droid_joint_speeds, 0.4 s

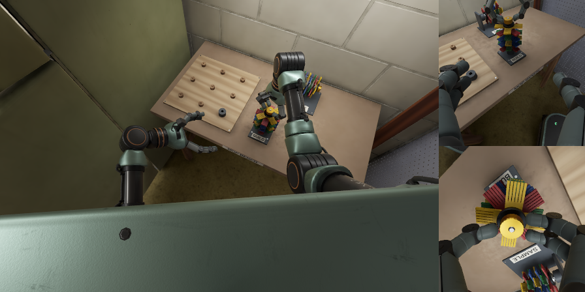R joints 25 0 77 0 -103 -25, 549 -234 145, 0 0 -100, 90 43 0, 32, tips 0 -25 129, 12 24 131, -12 24 130. L joints -9 -6 107 53 -77 11, 443 18 204, 32 -82 -47, -95 -31 -9, 114, tips 0 66 146, 12 -64 147, -12 -65 146. Torso joints 882. Base. Head -4 66. Camera 113 -5 809, 41 -3 -91, -7 -100 0

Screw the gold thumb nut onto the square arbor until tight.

[0.01, 0.00, -0.01, -0.02, 0.01, -2.06, 0.75, 0.000, 0.000, 0.000, 0.000, 0.000, 0.000, 0.000, 0.000, 0.000, 0.00, 0.00, 0.00, 0.00, 0.00, 0.00, 0.09, 0.000, 0.000, 0.000, 0.000, 0.000, 0.000, 0.000, 0.000, 0.000, 0.000, 0.000, 0.000, 0.000, 0.00, 0.00]
